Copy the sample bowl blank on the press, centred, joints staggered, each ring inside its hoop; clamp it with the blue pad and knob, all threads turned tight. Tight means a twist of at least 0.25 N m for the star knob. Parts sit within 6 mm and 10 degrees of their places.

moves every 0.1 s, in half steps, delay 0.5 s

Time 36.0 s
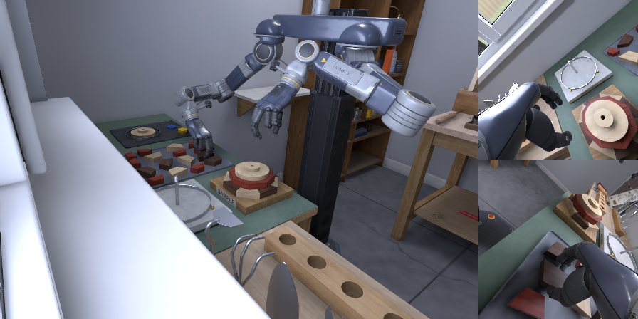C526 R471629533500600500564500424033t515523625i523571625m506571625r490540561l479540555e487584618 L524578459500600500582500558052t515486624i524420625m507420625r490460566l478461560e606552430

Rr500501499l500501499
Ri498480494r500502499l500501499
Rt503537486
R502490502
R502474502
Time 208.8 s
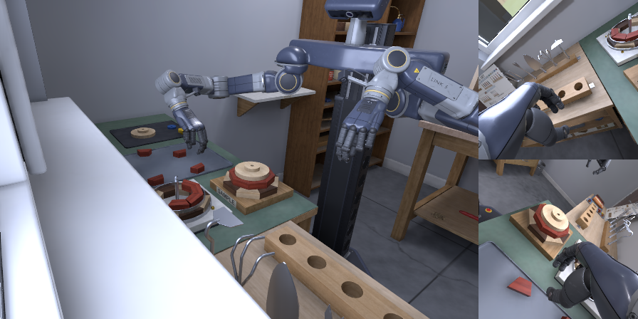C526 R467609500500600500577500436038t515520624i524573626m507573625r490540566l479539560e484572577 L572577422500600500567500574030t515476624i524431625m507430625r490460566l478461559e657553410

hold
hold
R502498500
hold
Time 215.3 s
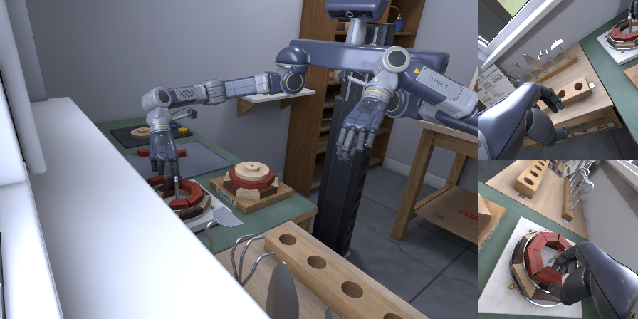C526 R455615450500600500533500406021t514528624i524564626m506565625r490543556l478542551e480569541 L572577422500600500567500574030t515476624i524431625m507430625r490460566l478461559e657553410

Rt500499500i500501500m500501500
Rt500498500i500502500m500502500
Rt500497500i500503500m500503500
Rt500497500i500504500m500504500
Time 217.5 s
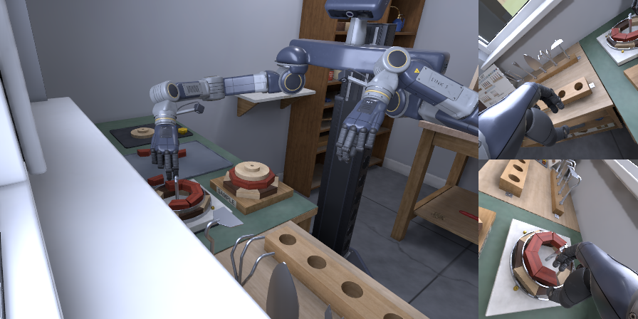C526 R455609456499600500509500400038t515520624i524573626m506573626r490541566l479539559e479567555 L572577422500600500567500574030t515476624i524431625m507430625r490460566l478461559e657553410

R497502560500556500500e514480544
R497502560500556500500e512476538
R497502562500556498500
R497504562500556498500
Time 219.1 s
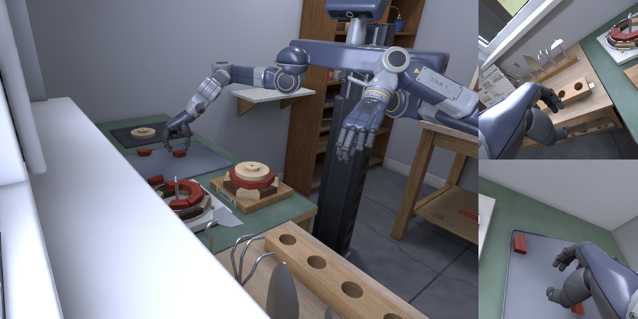C526 R450612509499600499400499504038t515520624i524573626m506573626r490541566l479539560e487559587 L572577422500600500567500574030t515476624i524431625m507430625r490460566l478461559e657553410

R496504552502554498500e495474495
R497504544500552500500e494454489
R498512540500540500500e497460493
R498524538500526500500e503474505
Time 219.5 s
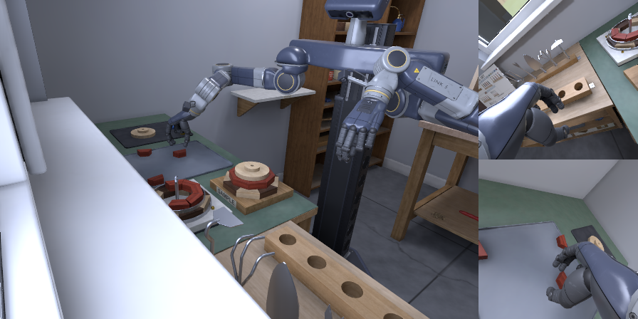C526 R449613523500600499411500545038t515520624i524573626m506573626r490541566l479539560e488560588 L572577422500600500567500574030t515476624i524431625m507430625r490460566l478461559e657553410

R498534524500512500500e500498500
R500536510e498512498
R502524500500500500500
hold
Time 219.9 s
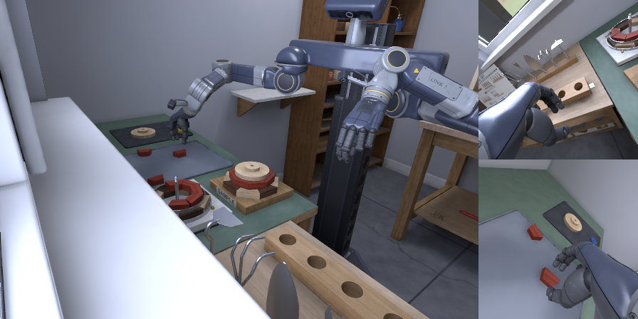C526 R448614534499600500436500577038t515520624i524573626m506573626r490541566l479539560e487553588 L572577422500600500567500574030t515476624i524431625m507430625r490460566l478461559e657553410

hold
hold
R502498502
hold
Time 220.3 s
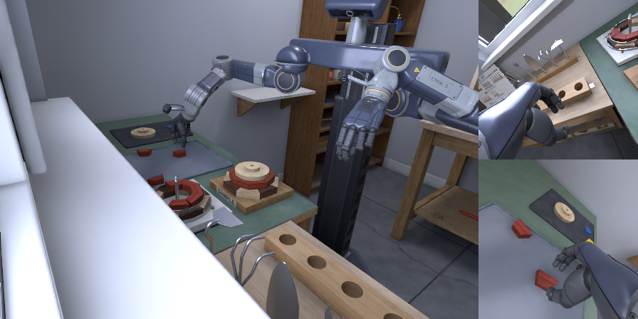C526 R447622538500600500442500582038t515520624i524574626m506573626r490541566l479539560e488554588 L572577422500600500567500574030t515476624i524431625m507430625r490460566l478461559e657554410

R502506500
R502518500
R504526501
R504528501
R502522500502500500500
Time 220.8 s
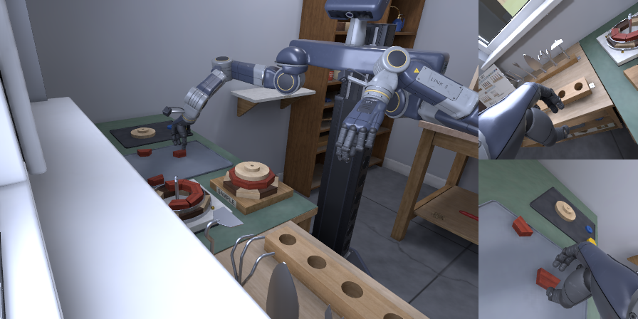C526 R447622538500600500442500582038t515520624i524574626m506573626r490541566l479539560e488554588 L572577422500600500567500574030t515476624i524431625m507430625r490460566l478461559e657553410

R502510500
R502502500500500500500
hold
Rt500509500i500490500m500491500
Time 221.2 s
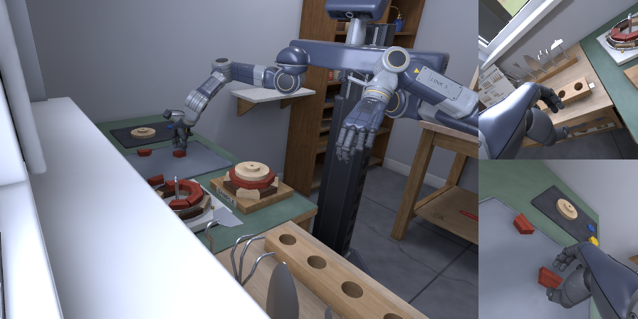C526 R447626538500600500442500582038t515520624i524574626m506573626r490541566l479539560e487557587 L572577422500600500567500574030t515476624i524431625m507430625r490460566l478461559e657553410

Rt500512500i500486500m500488500
Rt500512500m500487500
Rt501500500i499497499m500499499
R502500500t502517495i498491497m499493496r500500498l500500499
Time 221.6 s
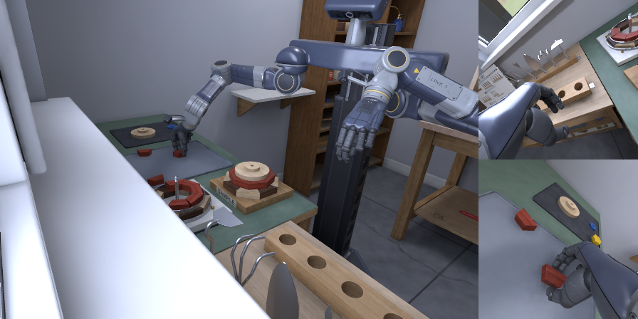C526 R447628538500600500442500582038t515520624i524574626m506573626r490541566l479539560e487558587 L572577422500600500567500574030t515476624i524431625m507430625r490460566l478461559e657553410

Rt504534486i497484493m499486492r500500497l501500497
Rt506544478i497478491m499481490
Rm499480491r500500497
Rt505542479i496476490m498479490r500500497l501500498
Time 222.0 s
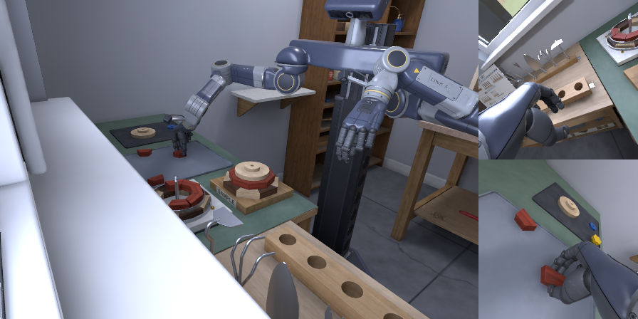C526 R447628538500600500442500582024t515525625i525564627m507565627r490541566l479539560e487558587 L572577422500600500567500574030t515476624i524431625m507430625r490460566l478461559e657553410

Rl500500498
Rt506542479r500500497l500500498
Rt506541480i494477491m501479490l500500498
hold
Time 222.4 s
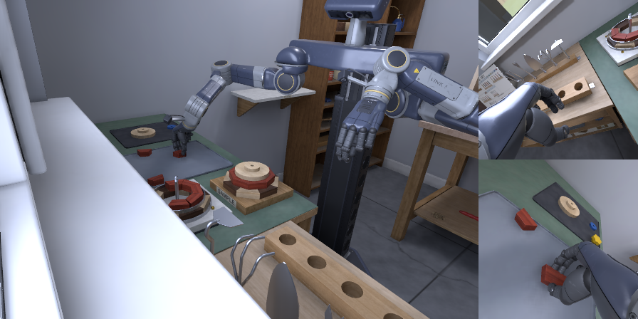C526 R447629538500600500442500582021t515528624i526564626m507565625r490541563l479539557e487558587 L572577422500600500567500574030t515476624i524431625m507430625r490460566l478461559e657553410

R502488502t506539482i495478492m502480491r500501497l500501498
R502468500
R503454482500496500500e494476487
R503452452500492500500t504538482i498477491m499481491r499501498l500501499e483474467
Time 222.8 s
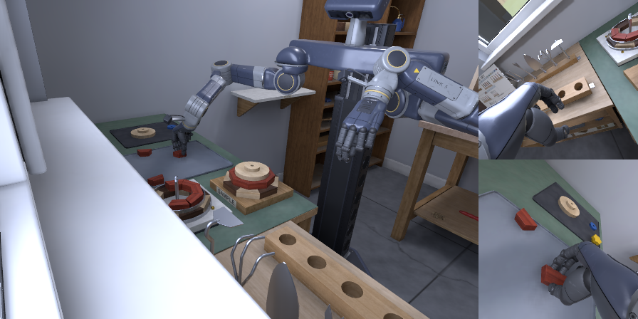C526 R447629538500600500442500582021t514528624i525564626m503565625r490540560l479539554e487558587 L572577422500600500567500574030t515476624i524431625m507430625r490460566l478461559e657553410

R503458424500488500500t504538483m498482492l500501499e474482446
R504470408500486500500t503537483i498478491r500501499l500501499e470492429
R503478401500484500500t503537484r500501499e472496419
R503480401500484500500t503536484i498478492e476496416
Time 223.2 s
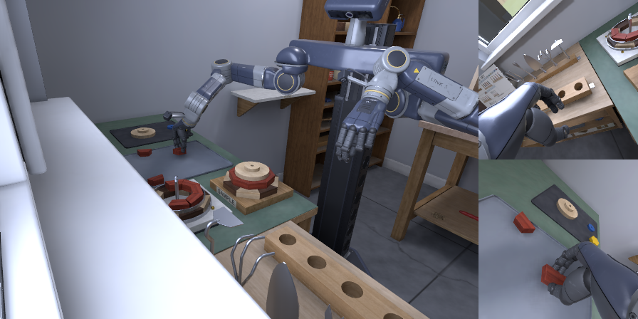C526 R448623536500600500441500581021t516528624i522565626m507564625r490541557l479540552e487555587 L572577422500600500567500574030t515476624i524431625m507430625r490460566l478461559e657553410

R503480399500482500500e482492416
R503480399500482500500
R503480401498484502500
R505480402498484502500
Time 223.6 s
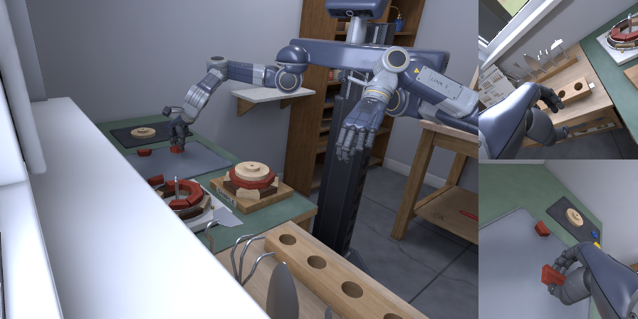C526 R448616517500600500433500574021t515528624i523564626m505564625r490542556l478542551e481553572 L572577422500600500567500574030t515476624i524431625m507430625r490460566l478461559e657553410

R505480402500484500500e503494413
R503480401500484500500e509488414
R503480401498482502500i496480492m500483492
R503480401498482502500
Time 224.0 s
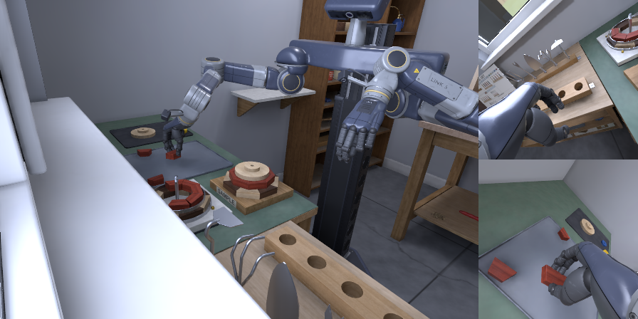C526 R448612495500600500424500565021t514528624i524564626m505565625r490543556l478542551e478551554 L572577422500600500567500574030t515476624i524431625m507430625r490460566l478461559e657553410

R503480401500484502500
R503480401500484502500
R503486410498484500500
R504498422498486500500e537502429
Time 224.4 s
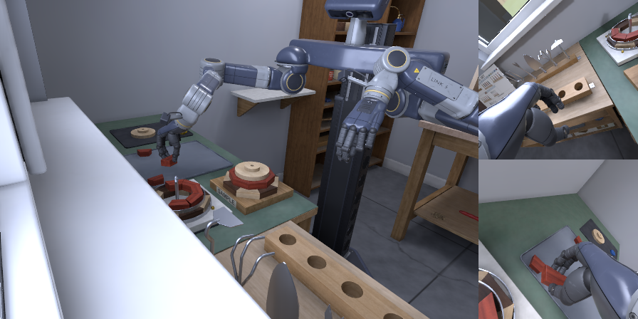C526 R449608473500600500417500555021t514528624i524564626m505565625r490543556l478542551e480550535 L572577422500600500567500574030t515476624i524431625m507430625r490460566l478461559e657553410

R502514448500490502500
R499528478
R498530498
hold
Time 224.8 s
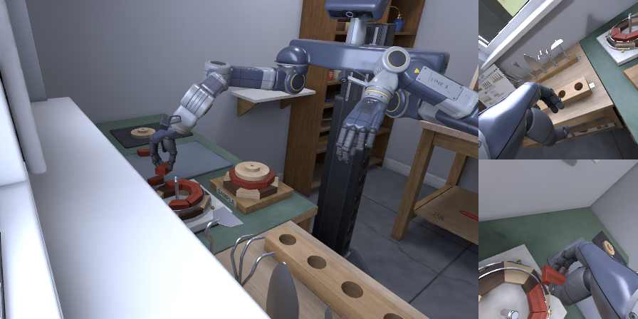C526 R449604451500600500410500545021t514528624i523564626m505565625r490543556l478542551e487550517 L572577422500600500567500574030t515476624i524431625m507430625r490460566l478461559e657553410

R501502504
hold
hold
R500500502498502500500
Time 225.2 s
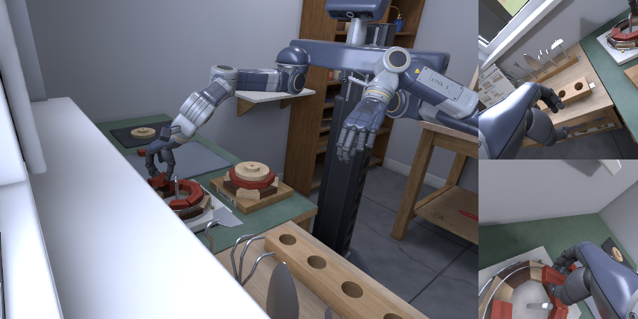C526 R450609444500600501409500541021t514528624i523564626m505565625r490543556l478542551e491553510 L572577422500600500567500574030t515476624i524431625m507430625r490460566l478461559e657553410

R497500504498504500500
R497500504500506500500
R499502504500506500500
R499512504
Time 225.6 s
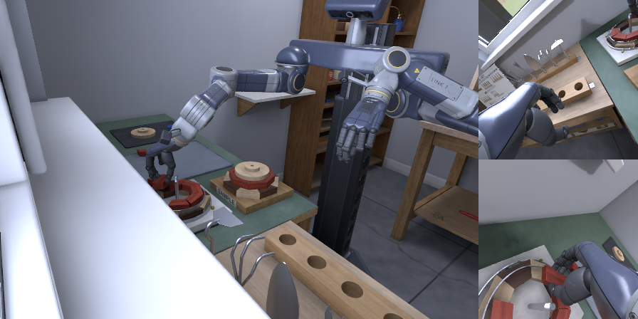C526 R450610444499600500409499541021t514528624i523564626m505565625r490543556l478542551e490553510 L572577422500600500567500574030t515476624i524431625m507430625r490460566l478461559e657553410

R499520504
R499522504
R500520502
R502514502
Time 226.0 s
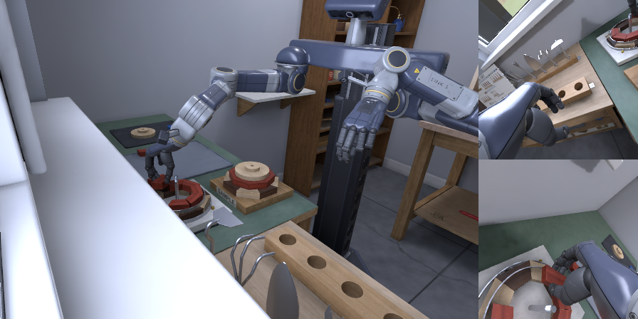C526 R449610444500600500410500544021t514528624i523564626m505565625r490543556l478542551e491553509 L572577422500600500567500574030t515476624i524431625m507430625r490460566l478461559e657553410

R501506504500502500500
R501500508500510500500
R502500512500518500500t503529489i498484494m500487494
R503500509500514500500t501510498i500494499m500495499
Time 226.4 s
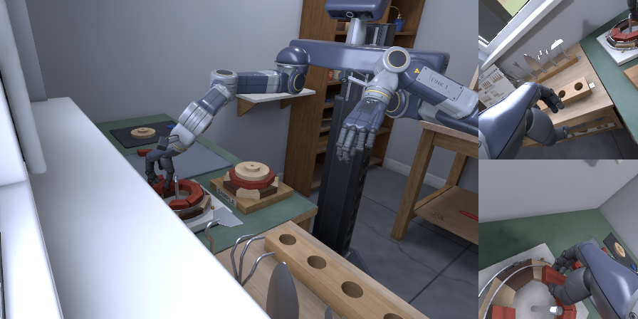C526 R449615444500600500410500544021t514528624i523564626m505565625r490543556l478542551e491556509 L572577422500600500567500574030t515476624i524431625m507430625r490460566l478461559e657553410

Rt500499500i500501500m500501500
Rt500498500i500502500m500502500
R501498504t500497500i499503500m500503500
Rt500497500i499504500m500504500
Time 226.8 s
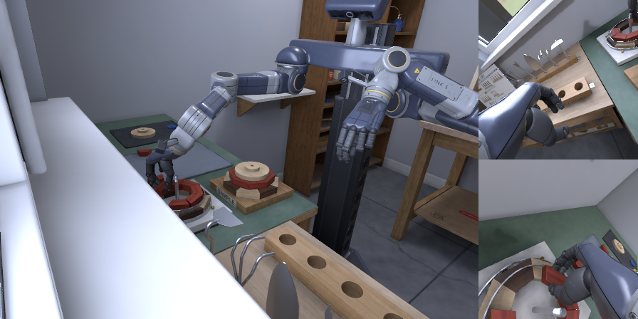C526 R449616445500600500414500551022t514528624i523564626m505565625r490543556l478542551e492557508 L572577422500600500567500574030t515476624i524431625m507430625r490460566l478461559e657553410

Rt501496500i500505500m500505500r500500503l500499501
Rt501498500m500502500r500499504l501498505
Rt501500500i501501499m501500500r500498507l500499504
Rr500499504l500499503
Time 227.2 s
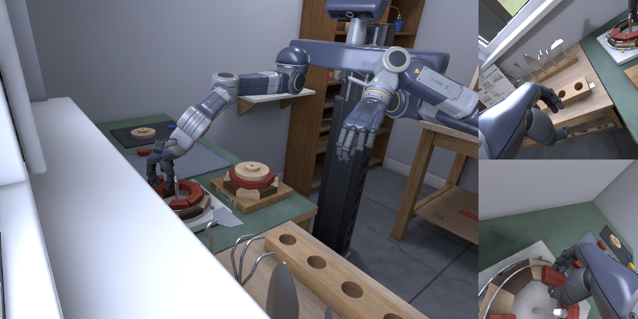C526 R449616445500600500415500553027t514525624i523567626m505567626r490543556l478542551e492557507 L572577422500600500567500574030t515476624i524431625m507430625r490460566l478461559e657553410

Rr500500504l500500502
Rr500500502
Rr500500502l501500502
Rt501501500r500500502
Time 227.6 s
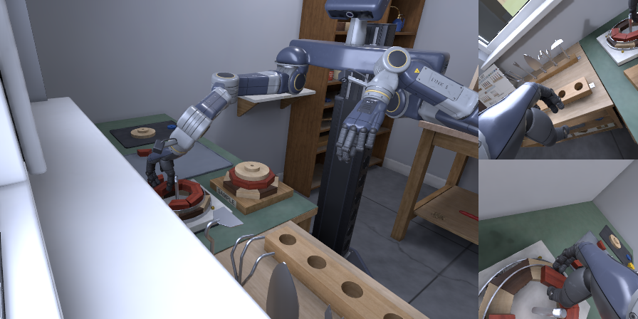C526 R449616445500600500415500553034t514522624i523571626m506571626r490541560l478540555e492557507 L572577422500600500567500574030t515476624i524431625m507430625r490460566l478461559e657553410

Rr500500502l500500502
R502496502
R502480502r500499501l500500501
R499462506t500497500i500503500m500503500e500476500
R492452523500504500500
R487458545500510500500l501499501
R480488568500514500500
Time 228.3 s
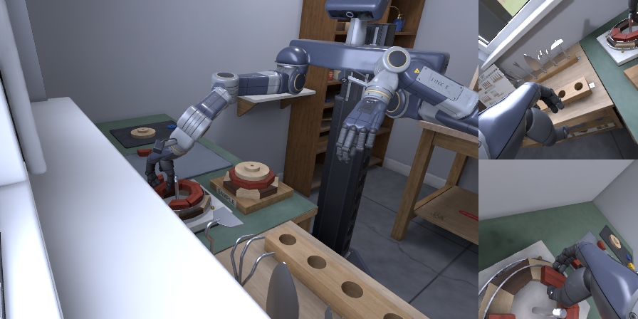C526 R449616445500600500415500553032t515523624i523570625m506570626r490541565l478540558e492557507 L572577422500600500567500574030t515476624i524431625m507430625r490460566l478461559e657553410

R473520583500518500500
R471536589500518500500e470512564
R473538589500518500500
R475536585500520498500
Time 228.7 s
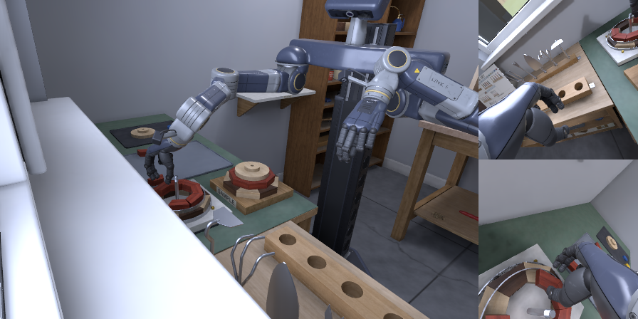C526 R448608448499600500416499555037t515521624i523573625m506573626r490540566l478540559e489552511 L572577422500600500567500574030t515476624i524431625m507430625r490460566l478461559e657553410

R476534577500518498500
R484532552500512500500
R492530527
R499518510
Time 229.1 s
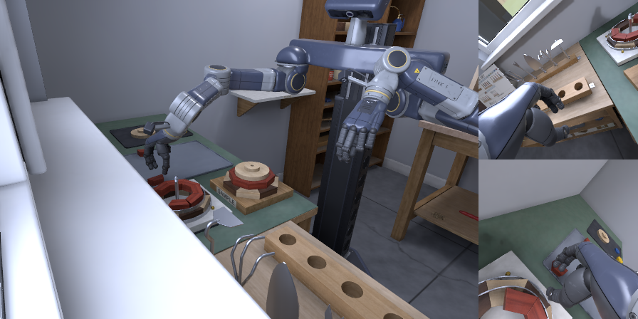C526 R442612466499600500424499565038t515520624i523573625m506573626r490540566l479539560e482554526 L572577422500600500567500574030t515476624i524431625m507430625r490460566l478461559e657553410

hold
hold
hold
hold
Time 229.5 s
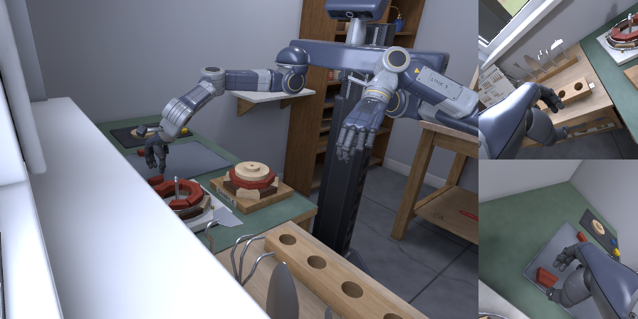C526 R437620479500600500431500573038t515520624i523573625m506573626r490540566l479539560e480558534 L572577422500600500567500574030t515476624i524431625m507430625r490460566l478461559e657553410

R500512500
R500524500
R500530502e503510494
R500528502
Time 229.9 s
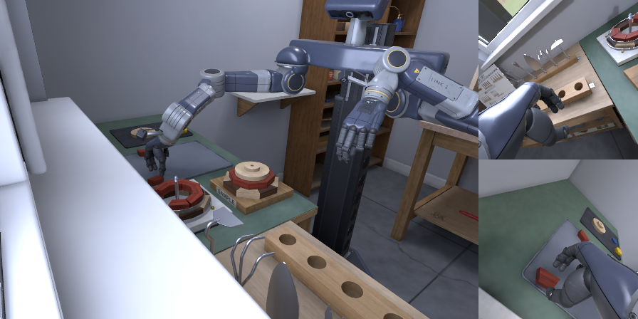C526 R437622480500600500431500573038t515520624i523573625m506573626r490540566l479539560e480559534 L572577422500600500567500574030t515476624i524431625m507430625r490460566l478461559e657553410

hold
R502504502
hold
Rt500509500i500492500m500491500
